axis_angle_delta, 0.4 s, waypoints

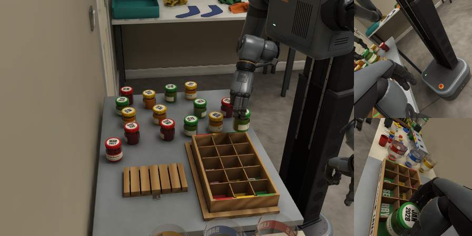R 317 44 173, 1 1 -100, 73 68 1, 47, tips 16 15 124, 26 79 125, 6 78 124, -13 42 56. L 261 441 128, 0 0 -100, 30 95 0, 60, tips 16 -8 124, 27 -85 125, 6 -85 125, -13 -40 67. Camera 956 889 793, -36 -77 -53, -91 42 0

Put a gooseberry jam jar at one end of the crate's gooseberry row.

right position: 0.1 -0.1 -3.9; rotation: -0.35 0.93 0.01 1.4; gripper: 3.2; thumb: 0.3 2.0 -0.3; index: -0.1 -1.2 -0.1; middle: 0.0 -0.9 -0.2; ring: 0.0 0.0 0.0
left position: 0.0 0.0 0.0; gripper: 6.0; thumb: 0.0 0.0 0.0; index: 0.0 0.0 0.0; middle: 0.0 0.0 0.0; ring: 0.0 0.0 0.0
